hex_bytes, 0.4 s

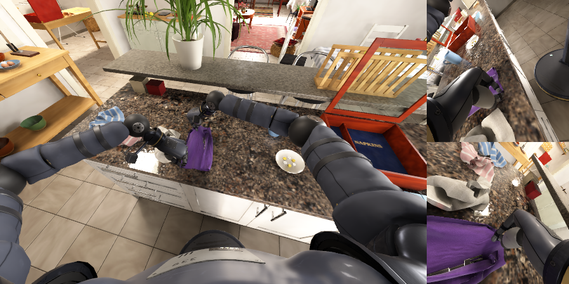R -88 512 491, -1 100 0, -84 -1 54, 0, tips 9 51 120, 20 35 118, 6 45 62, -10 43 56, -22 42 51. L -134 510 288, 0 100 1, -99 0 12, 0, tips 16 -41 123, 17 -54 124, 6 -45 63, -10 -43 56, -22 -42 51. Base. Head -6 52. Camera 546, 0 78 62, 100 0 0

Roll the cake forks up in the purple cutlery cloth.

7E67B477E800800800FFF80080080080080080080080080080080080080080080080379875C81F81B7FDFFF800800800800800800800800800800800800800800800800800800800800
